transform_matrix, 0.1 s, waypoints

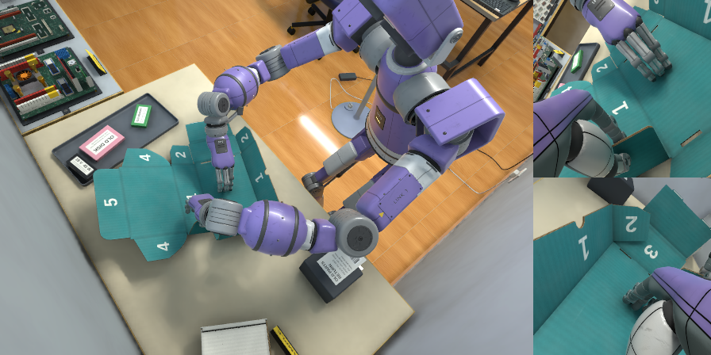R 510 -55 14, 10 3 -99, 3 100 3, 96, tips 15 -14 121, 21 106 124, 5 106 125, -13 107 122. L 620 112 70, 25 11 -96, -2 99 11, 16, tips 14 -48 122, 21 -58 126, 7 -99 128, -12 -96 125. Base. Camera 667 467 960, -26 -42 -87, -93 35 10
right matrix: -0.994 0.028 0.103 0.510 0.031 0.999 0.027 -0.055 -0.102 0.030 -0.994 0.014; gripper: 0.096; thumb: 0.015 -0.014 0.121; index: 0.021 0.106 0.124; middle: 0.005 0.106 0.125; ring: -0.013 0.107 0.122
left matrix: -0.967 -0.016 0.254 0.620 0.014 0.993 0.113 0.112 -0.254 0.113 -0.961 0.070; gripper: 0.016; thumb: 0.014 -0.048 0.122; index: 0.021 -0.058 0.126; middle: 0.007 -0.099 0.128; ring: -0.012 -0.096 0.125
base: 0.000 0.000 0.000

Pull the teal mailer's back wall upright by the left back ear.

right matrix: -0.995 0.045 0.088 0.507 0.048 0.998 0.028 -0.056 -0.086 0.032 -0.996 -0.004; gripper: 0.089; thumb: 0.019 -0.008 0.123; middle: 0.004 0.102 0.127
left matrix: -0.969 -0.006 0.246 0.604 0.036 0.985 0.167 0.111 -0.243 0.171 -0.955 0.072; gripper: 0.002; thumb: 0.020 -0.079 0.101; index: 0.019 -0.028 0.111
